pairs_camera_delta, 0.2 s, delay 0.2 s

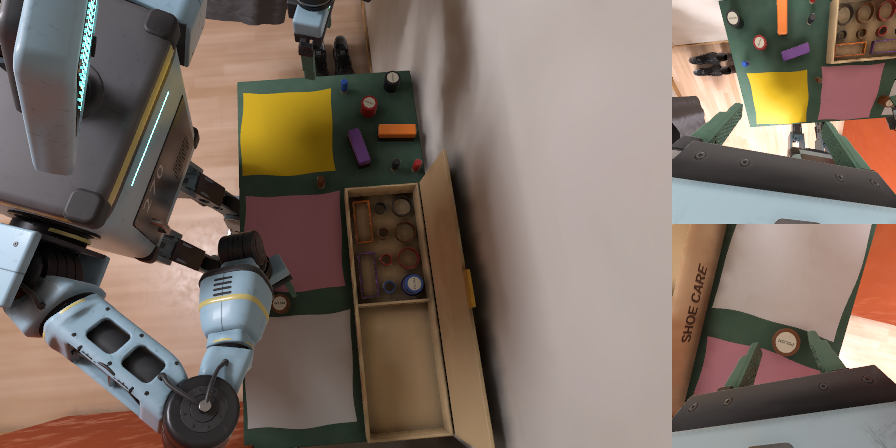R -134 175 952, 22 59 78, -85 50 -15, 65. L -34 -335 786, 0 27 96, -23 94 -26, 110. Base. Camera 1039, 0 -27 -96

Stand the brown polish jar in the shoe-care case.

R: position x=-1 y=+10 z=+29 rotation rx=+0.0 ry=+0.1 rz=+0.0 grip=-5 | L: position x=+0 y=+0 z=+0 | base forward=+0 left=+0 turn_left=+0.0
